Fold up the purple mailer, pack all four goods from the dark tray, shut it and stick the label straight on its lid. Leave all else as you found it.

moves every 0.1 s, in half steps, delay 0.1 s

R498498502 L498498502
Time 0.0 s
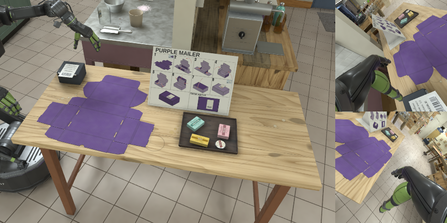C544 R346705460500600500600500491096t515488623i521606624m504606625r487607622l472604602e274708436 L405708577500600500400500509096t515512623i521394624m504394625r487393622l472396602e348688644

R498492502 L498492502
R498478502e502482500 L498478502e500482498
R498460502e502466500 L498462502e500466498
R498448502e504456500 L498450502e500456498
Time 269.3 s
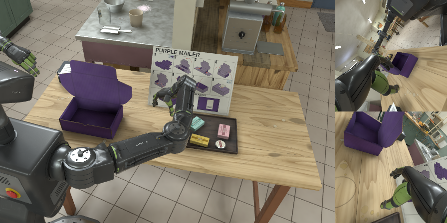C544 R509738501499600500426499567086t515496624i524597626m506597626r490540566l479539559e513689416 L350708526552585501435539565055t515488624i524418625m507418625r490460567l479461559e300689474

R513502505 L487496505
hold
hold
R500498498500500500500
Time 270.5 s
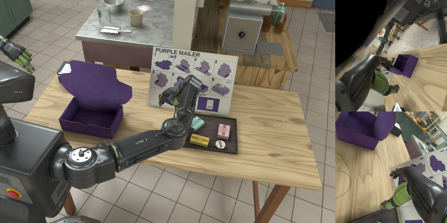C544 R517737502501600500428500569086t515496624i524597626m506597626r490540566l479539559e520689416 L352708528556583500438541567055t515488624i524418625m507418625r490460567l479461559e311689474

B507448499
B507448499
B506455500
L490500499500500498500 B505466500
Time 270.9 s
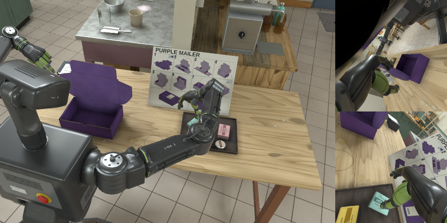C544 R542739498499600500428499569086t515496624i524597626m506597626r490540566l479539559e542689412 L377707524555584500438540568055t515488624i524418625m507418625r490460567l479461559e332689471

B503481500
hold
hold
hold
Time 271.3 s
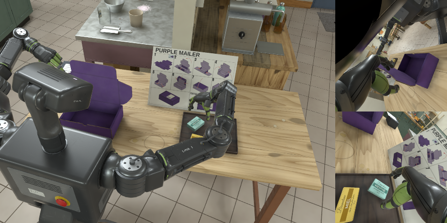C544 R548739497500600500428500569086t515496624i524597626m506597626r490540566l479539559e547689411 L383707523555583500439541568055t515488624i524418625m507418625r490460567l479461559e337689471

hold
hold
hold
hold
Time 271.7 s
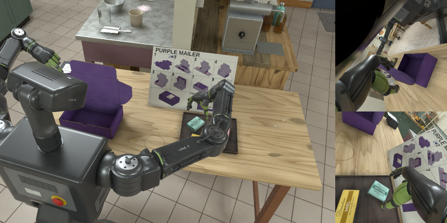C544 R548738497500600500428500569086t515496624i524597626m506597626r490540566l479539559e547689411 L383707523555583500439541568055t515488624i524418625m507418625r490460567l479461559e337689471

L498498496
hold
hold
R495520492t500505500i500497500m500496500
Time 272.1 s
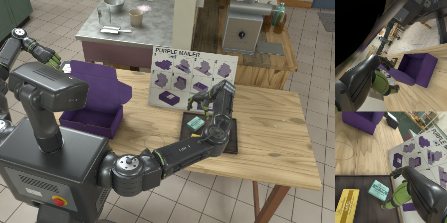C544 R547738497500600500428500569086t515496624i524597626m506597626r490540566l479539559e547689411 L383707523555583500439541568055t515488624i524418625m507418625r490460567l479461559e337689471

R491542489500502500500
R493552489i500497500m500496500
R497548494t500504500i500497500m500495500
R498542498t500504500i500497500m500495500
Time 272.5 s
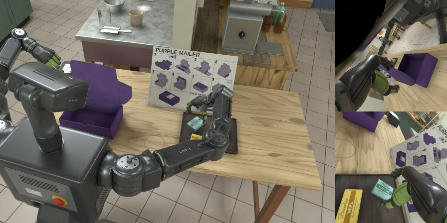C544 R546747495500600500429500570077t515501625i524594626m506593626r490540566l479539559e547694410 L383707523555583500439541568055t515488624i524418625m507418625r490460567l479461559e337689471

R498534498t500504500i500497500m500495500
R500522498t500504500i500497500m500495500
R500512498t500504500i500497500m500495500
Rt500504500i500497500m500495500
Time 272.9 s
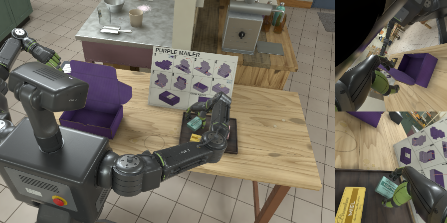C544 R546754496500600500429500570067t515506625i524590626m506586626r490540566l479539559e546697410 L383707523555583500439541568055t515488624i524418625m507418625r490460567l479461559e337689471

Rt500504500i500497500m500495500
Rt500504500i500497500m500495500
Rt500504500i500497500m500495500
Rt500504500i500497500m500495500
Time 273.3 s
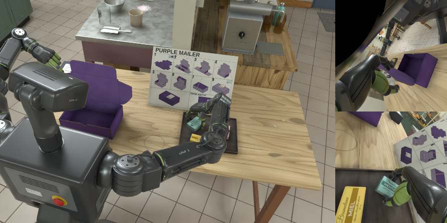C544 R546754496500600500429500570058t515510625i524586626m506580626r490540566l479539559e546697410 L383707523555583500439541568055t515488624i524418625m507418625r490460567l479461559e337689471

Rt500504500i500496500m500494500
Rt500504500m500494500
Rt500499500i500496500m500500499
Ri500496500
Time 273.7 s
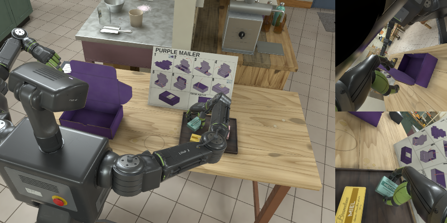C544 R546754496500600500429500570052t515512625i524582626m506577626r490540566l479539559e546697410 L383707523555583500439541568055t515488624i524418625m507418625r490460567l479461559e337689471

Ri500495500
Ri500494500
Ri500494500
Ri500497500
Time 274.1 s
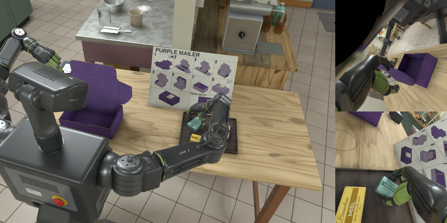C544 R546754496500600500429500570051t515511625i524576626m506578625r490540566l479539559e546697410 L383707523555583500439541568055t515488624i524418625m507418625r490460567l479461559e337689471

Rt501517498i499493498m500493499r500500499l500500499
Rt502533493i498485496m500486496r500500497l500500497
Rt504544486i498479494m499481494
Rt504542487r500500497
R500498496t504543486i498476494m499479493r500500497l501501498
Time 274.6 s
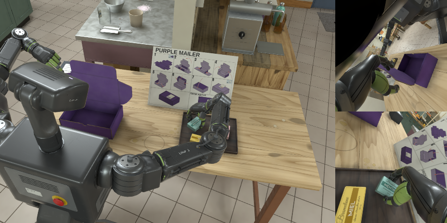C544 R546755496500600500429500570045t515515624i524575625m506576625r490540563l478539556e546697410 L383707523555583500439541568055t515488624i524418625m507418625r490460567l479461559e337689471

Rl501501498
Ri497476494r500500497l501501498
R500498498r500500497l500500498
hold
R500492498r500501497l500500498
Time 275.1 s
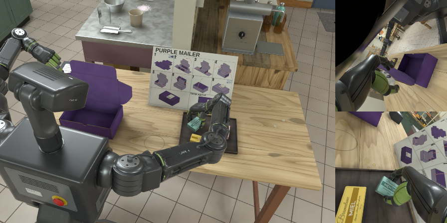C544 R546755495500600500429500570045t515515624i524575625m506575625r490540559l479540553e546697410 L383707523555583500439541568055t515488624i524418625m507418625r490460567l479461559e337689471

R500480498
R494458497
R481434496500498500500r500501499l500501499e509470493
R455424491500492500500e512462485
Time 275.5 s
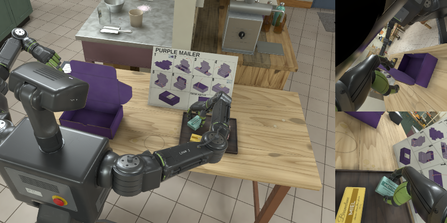C544 R546749495500600500428500570045t515515624i523575625m506575625r490541557l479541552e548693409 L383707523555583500439541568055t515488624i524418625m507418625r490460567l479461559e337689471

R416434485500486500500
R387450480500482500500r499502499
R367464478500480500500
R359472475500478500500e497490508
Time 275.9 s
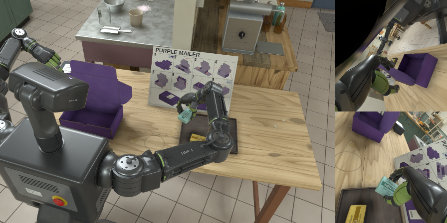C544 R526736492501600500421500562045t515515624i523575625m506575625r490542556l478541551e550689406 L383707523555583500439541568055t515488624i524418625m507418625r490460567l479461559e337689471

R353474475500476502500e490488521
R352474473500476502500e485490530
R356476473500478502500e478490541
R357476477500478502500
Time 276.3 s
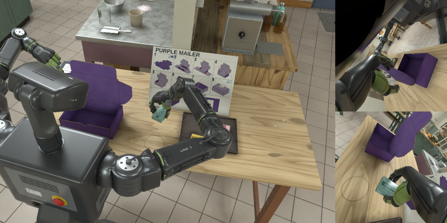C544 R495731486501600500412501547045t515515624i523575625m506575625r490543556l478542551e547686411 L383707523555583500439541568055t515488624i524418625m507418625r490460567l479461559e337689471

R353478483500478502500
R357486495500480500500
R356494511500484500500e426492584
R360502525500488502500e414494584
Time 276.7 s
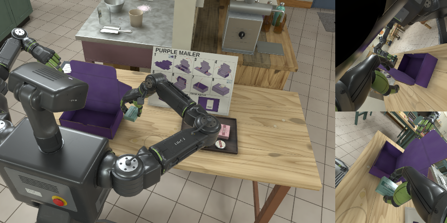C544 R463728484501600500406501533045t515515624i523575625m506575625r490543556l478542551e535684427 L383707523555583500439541568055t515488624i524418625m507418625r490460567l479461559e337689471

R361506533500488502500e400502581
R359508535502488502500e387506576
R359510537502490500500e376504567
R375518533502492500500e379512553
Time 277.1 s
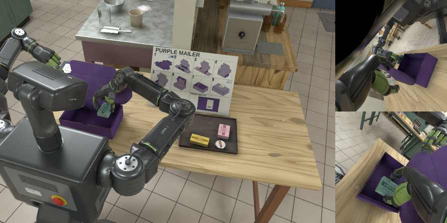C544 R433730491500600499403500524045t515515624i523575625m506575625r490543556l478542551e511685443 L382708523555583500439541568055t515488624i524418625m507418625r490460567l479461559e337689471

R396534527502492502500e395520535
R432556519e425532518
R467574510502498502500
R490580503
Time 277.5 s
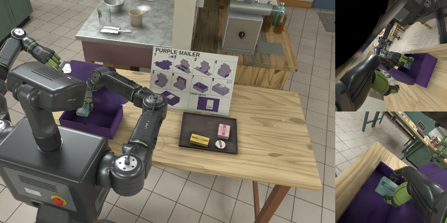C544 R412740497500600499402500520045t515515624i523575625m506575625r490543556l478542551e494691448 L382707523555583500439541568055t515488624i524418625m507418625r490460567l479461559e337689471

R500572500
R504550498
R502528498
R502510498
